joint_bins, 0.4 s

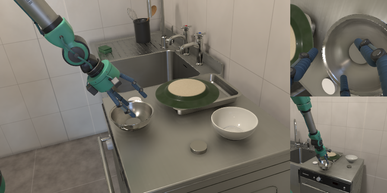R joints 10 3 38 112 2 -6 -152, 687 -112 1014, 55 -10 -83, -56 -78 -28, 86. Torso joints 183. Camera 368 -889 1519, 37 79 -49, 88 -47 -9

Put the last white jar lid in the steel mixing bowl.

105 132 122 121 111 137 144 171 128
